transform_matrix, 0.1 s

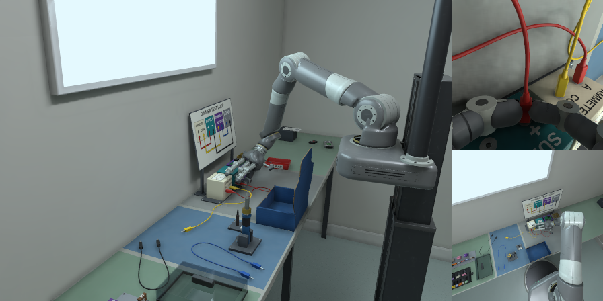R 588 -188 845, 35 62 -70, 6 73 68, 5, tips 0 -17 156, 30 94 176, 0 11 160, -30 95 176. Base. Camera 135 1336 1506, 31 -90 -30, -94 -33 2
matrix: -0.936 0.061 0.345 0.588 0.277 0.733 0.622 -0.188 -0.216 0.678 -0.703 0.845; gripper: 0.005; thumb: 0.000 -0.017 0.156; index: 0.030 0.094 0.176; middle: 0.000 0.011 0.160; ring: -0.030 0.095 0.176
base: 0.000 0.000 0.000

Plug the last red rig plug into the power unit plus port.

matrix: -0.936 0.068 0.346 0.600 0.281 0.738 0.614 -0.189 -0.214 0.672 -0.709 0.844; gripper: 0.000; thumb: 0.000 0.002 0.143; middle: 0.000 -0.023 0.132; ring: -0.030 0.094 0.176
